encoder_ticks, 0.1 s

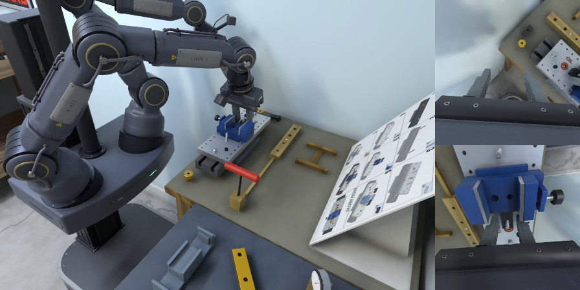R joints -51 54 2 64 -5 67 -36, 404 240 81, 0 26 -97, -100 1 0, 30. L joints 64 -43 25 127 5 49 -6, 273 370 149, 39 31 -86, 62 -78 0, 58. Torso joints 406. Base. Camera 729 -433 547, -42 68 -60, 84 54 2
1472,2658,2065,2774,1991,2805,1644,30,2773,1559,2337,3490,2108,2609,1985,58,406,0,0,2048

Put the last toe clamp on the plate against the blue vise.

1471,2656,2066,2763,1991,2820,1645,30,2772,1580,2344,3485,2104,2599,1977,58,406,0,0,2048
